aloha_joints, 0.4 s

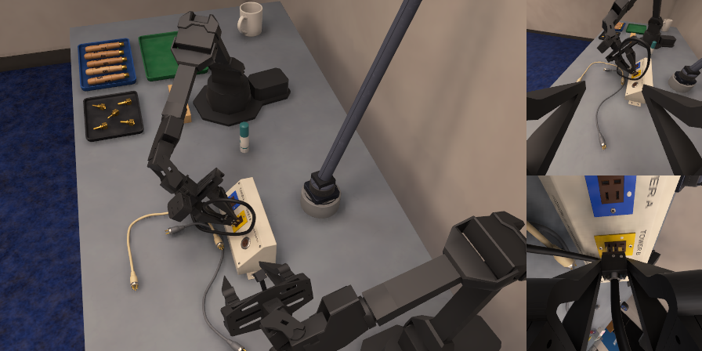R joints 50 33 83 55 71 -42, 257 10 83, -56 54 -63, -69 12 72, 25. L joints 5 -17 126 69 75 74, 320 264 248, 4 -91 -42, -100 -4 -1, 66. Camera 511 722 1034, -30 -62 -73, -91 42 1
[0.085, -0.296, 2.205, 1.196, 1.317, 1.297, 1.00, 0.872, 0.583, 1.452, 0.964, 1.234, -0.736, 0.38]

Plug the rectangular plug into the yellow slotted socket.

[0.085, -0.296, 2.205, 1.196, 1.317, 1.297, 1.00, 0.880, 0.571, 1.475, 0.972, 1.219, -0.744, 0.22]
